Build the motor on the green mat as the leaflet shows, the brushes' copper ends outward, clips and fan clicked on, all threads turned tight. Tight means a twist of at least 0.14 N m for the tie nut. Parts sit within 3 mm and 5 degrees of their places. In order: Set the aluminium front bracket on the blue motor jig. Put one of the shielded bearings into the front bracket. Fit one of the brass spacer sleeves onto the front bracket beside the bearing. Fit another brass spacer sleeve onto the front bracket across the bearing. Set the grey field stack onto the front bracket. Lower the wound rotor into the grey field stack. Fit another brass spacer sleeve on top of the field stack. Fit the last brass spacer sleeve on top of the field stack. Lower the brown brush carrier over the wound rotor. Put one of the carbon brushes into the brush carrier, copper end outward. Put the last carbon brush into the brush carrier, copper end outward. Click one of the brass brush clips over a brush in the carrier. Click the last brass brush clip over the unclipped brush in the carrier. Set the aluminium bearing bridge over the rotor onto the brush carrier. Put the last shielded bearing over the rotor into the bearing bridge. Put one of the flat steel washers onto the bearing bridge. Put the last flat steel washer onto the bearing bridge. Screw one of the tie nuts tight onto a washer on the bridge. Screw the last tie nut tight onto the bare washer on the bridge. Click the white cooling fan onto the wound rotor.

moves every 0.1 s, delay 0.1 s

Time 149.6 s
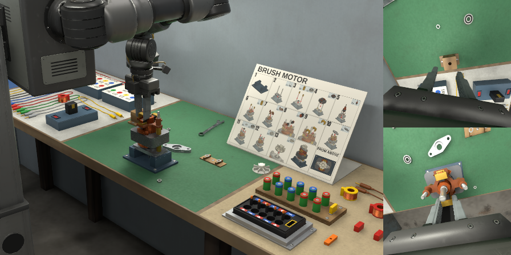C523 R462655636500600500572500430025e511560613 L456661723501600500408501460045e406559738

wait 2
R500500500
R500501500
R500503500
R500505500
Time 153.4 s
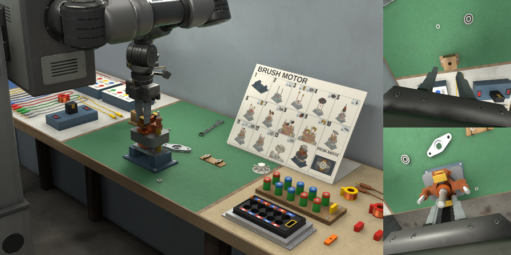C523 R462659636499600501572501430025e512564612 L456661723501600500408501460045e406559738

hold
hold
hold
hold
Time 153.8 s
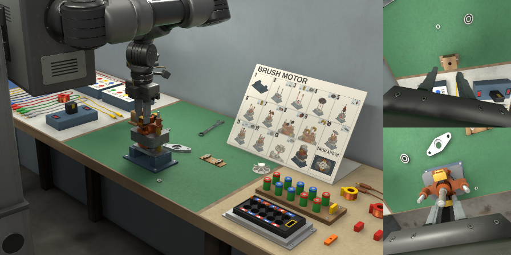C523 R462659636499600500572500431025e512564613 L456661723501600500408501460045e406559738

R500496500
R500493500
R499491499
R499492499499500500500
R499494499
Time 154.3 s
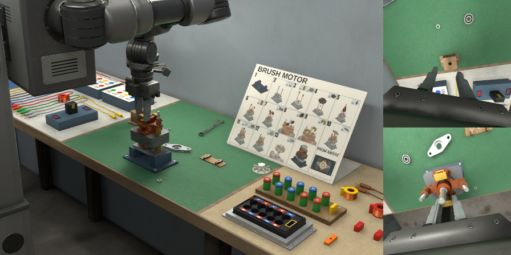C523 R462657636499600500572500430025e512562613 L456661723501600500408501460045e406559738

hold
hold
hold
hold
R500501500
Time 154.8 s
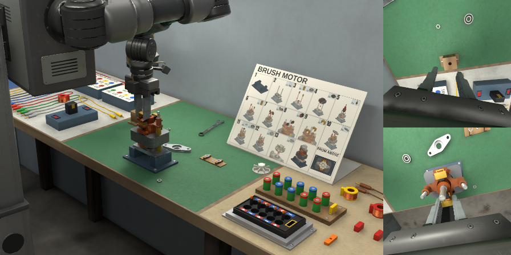C523 R462655636499600499572500430025e512560613 L456661723501600500408501460045e406559738

R500502500
R500504500500501500500
R500505501
R501506501
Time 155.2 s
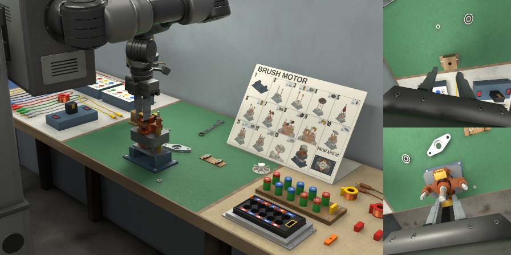C523 R462656636499600499572500430025e512561613 L456661723501600500408501460045e406559738

R501506501
R501506500
R500505500
R500505500
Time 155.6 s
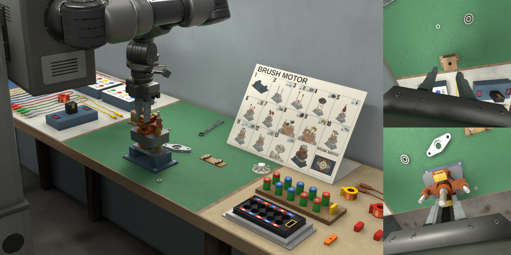C523 R462658636499600499571500430025e512563613 L456661723501600500408501460045e406559738

R500504500
hold
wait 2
R499500500500500500510
R500500500500500500507
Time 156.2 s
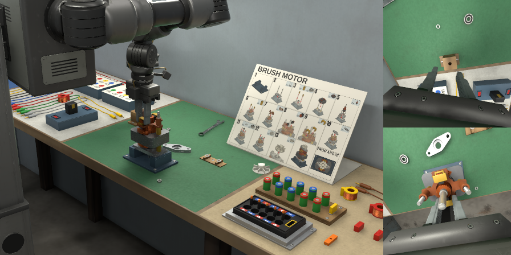C523 R462660636499600499571500430025e512564613 L456661723501600500408501460045e406559738

hold
hold
hold
hold
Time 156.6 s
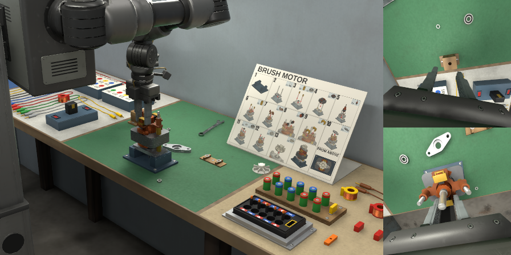C523 R462660637499600499571500430032e512564613 L456661723501600500408501460045e406559738

hold
hold
R499499500
R499498500500500500484
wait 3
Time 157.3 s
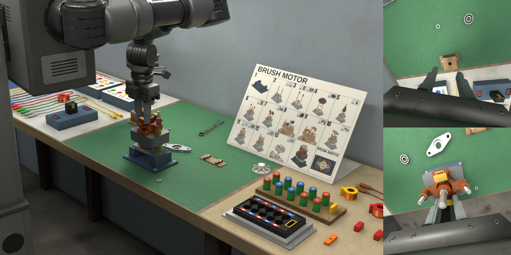C523 R462659637499600499571500430027e511564613 L456661723501600500408501460045e406559738

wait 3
R500502500
R500503500
R500505500
R500507500
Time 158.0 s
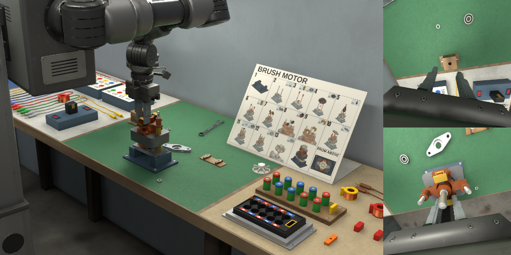C523 R462659637499600499571500430025e511564613 L456661723501600500408501460045e406559738

R500509500
R500511500
R500513500
R500515500
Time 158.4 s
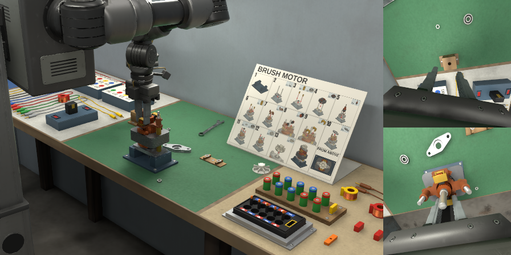C523 R462660637500600499571500430025e511565613 L455661723501600500408501460045e406559738

R500515500
R500516500
R501501501
hold
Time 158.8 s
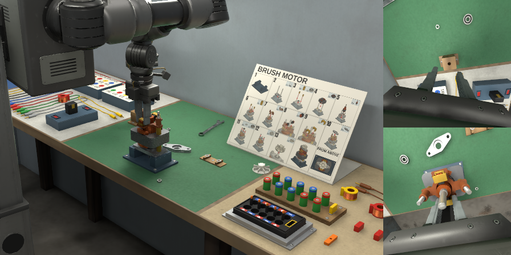C523 R462660636500600500571500430025e511565613 L455661723501600501408501460045e406559738

hold
hold
R501501501501500499500
hold
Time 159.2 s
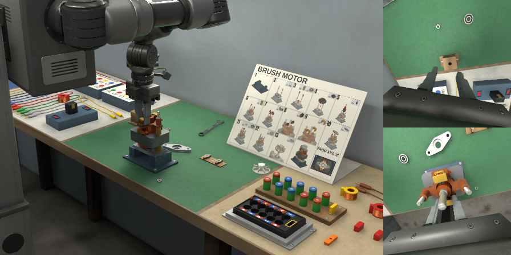C523 R462660636499600499571500430025e512565613 L456661723501600500408501460045e406559738

R500501500500500500510
hold
hold
hold
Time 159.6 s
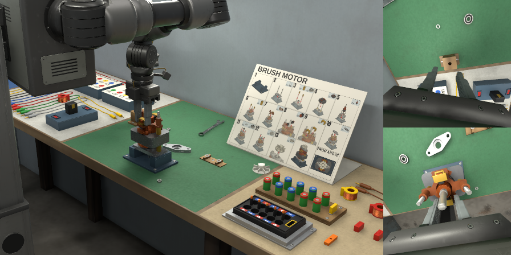C523 R462660636499600499571500430034e512565613 L456661723501600500408501460045e406559738

hold
hold
hold
R500495500
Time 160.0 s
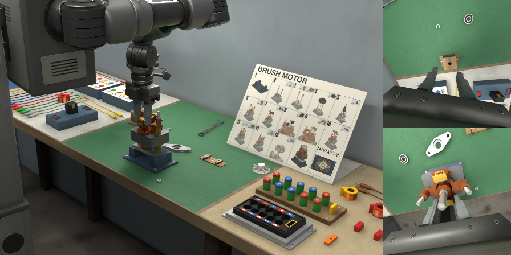C523 R462660636499600499571500430035e512565613 L456661723501600500408501460045e406559738

R500489500
R501477501500501500500e501476499
R501467501500502500500e498457500
R504457504500505500500e498450496
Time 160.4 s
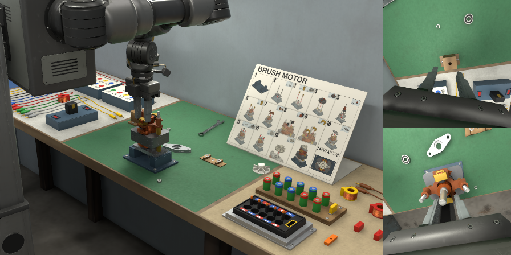C523 R462657637499600499571500430035e512561613 L456661723501600500408501460045e406559738

R507455506500509500521e501455490
R513463512500516500500
R518477517500523500500
R523496522500530500500
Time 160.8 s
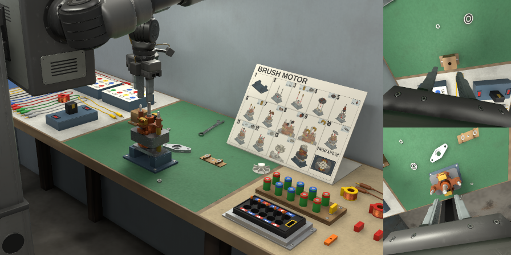C523 R465639639500600500562500422039e512544610 L455661723501600500408501460045e406559738

R527511526500534500500
R530525528500537499500
R530534529500537499500
R528543527501535499500
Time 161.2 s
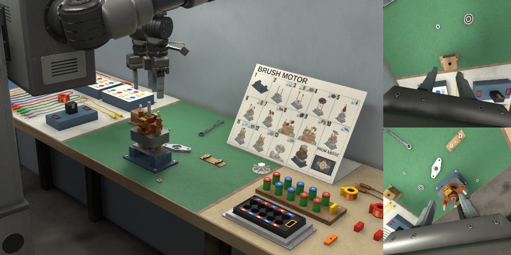C523 R475642649499600499522500402056e513547609 L456661723501600500408501460045e406559738

R525549524501532499500e497538509
R521556519501527499500
R516558516500521499500
R510560510500514499500
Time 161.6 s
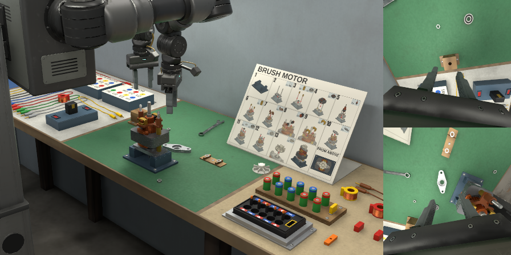C523 R484657658500600500482500402056e512562612 L456661723501600500408501460045e406558738

R506557506501508499500
R502548503
R500538501501501500500
R500523500
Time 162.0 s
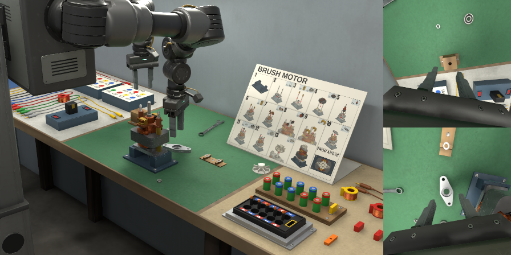C523 R489682662500600500464500407056e508579615 L456661723501600500408501460045e406559738

R499514499
hold
R499502500
hold
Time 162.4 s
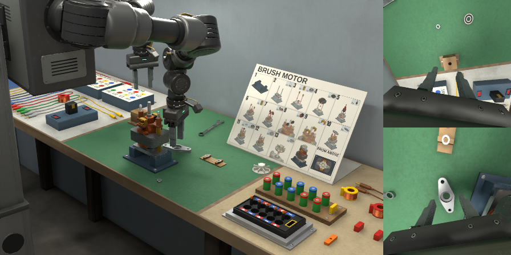C523 R488689662500600500464500407056e506585615 L456661723501600500408501460045e406559738

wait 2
R501506500
R501513501500501500500
R500517501
R500515501
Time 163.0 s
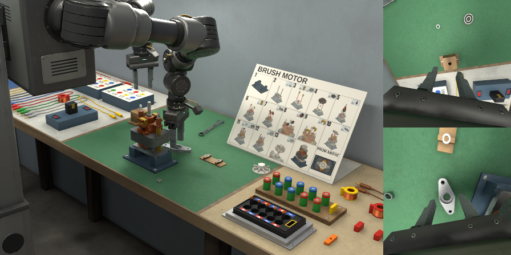C523 R489691662500600500464500407056e506586615 L456661723501600500408501460045e406559738

R500509500
R500504500e498500503
hold
R500500500500500500482
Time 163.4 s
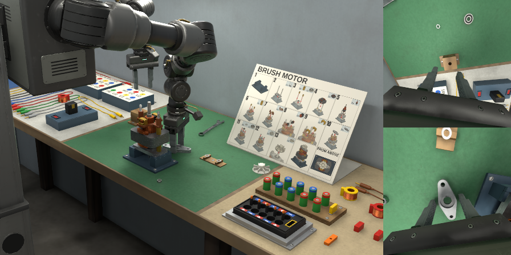C523 R489695662500600500463500407056e504589616 L456661723501600500408501460045e406559738

hold
hold
hold
hold
hold
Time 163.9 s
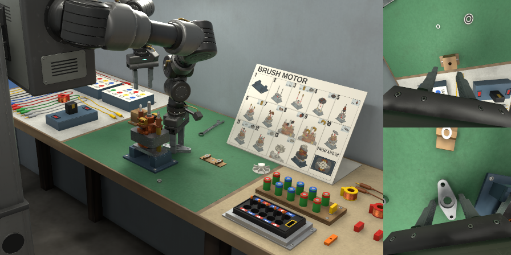C523 R489695662500600500463500407056e504589616 L456661723501600500408501460045e406559738

hold
hold
hold
R499500500500500500495
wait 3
R500495500
R500489499
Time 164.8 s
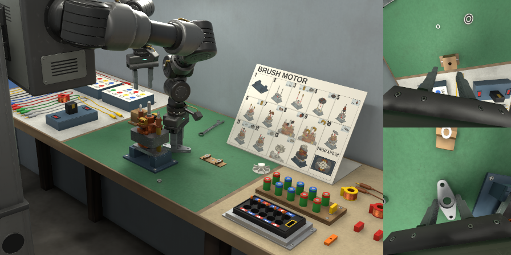C523 R489695662500600500463500407041e504589616 L456661723501600500408501460045e406559738

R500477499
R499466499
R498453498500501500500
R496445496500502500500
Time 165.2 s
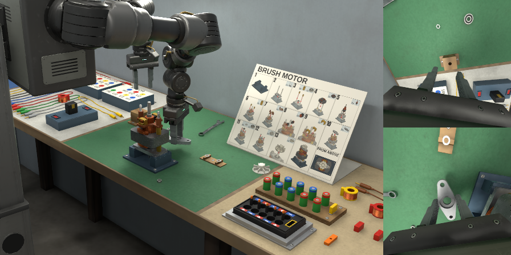C523 R488685662500600500463500407041e507583615 L456661723501600500408501460045e406559738

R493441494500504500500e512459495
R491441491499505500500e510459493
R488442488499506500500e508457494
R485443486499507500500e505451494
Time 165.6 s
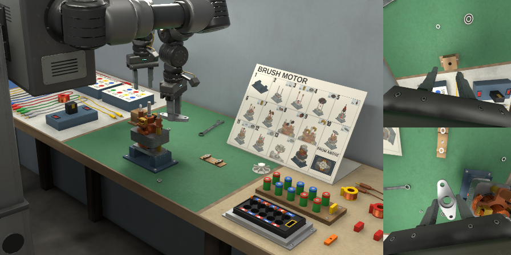C523 R486662659501600500458501409042e512568612 L456661723501600500408501460045e406559738

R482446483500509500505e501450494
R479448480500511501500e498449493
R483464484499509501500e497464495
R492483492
